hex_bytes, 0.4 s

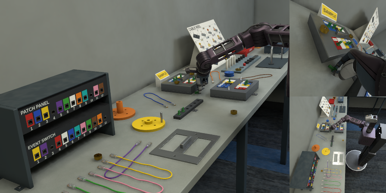R 232 514 1564, 0 100 0, 1 0 100, 0, tips 12 31 104, 14 46 105, 6 36 62, -8 34 55, -18 33 49. Base. Camera 529, -2 32 95, 100 8 0

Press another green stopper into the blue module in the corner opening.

800800800800800800FFF7FF7E38097FE82180C8008017DE8017FF7DE7FF8007DF800800800
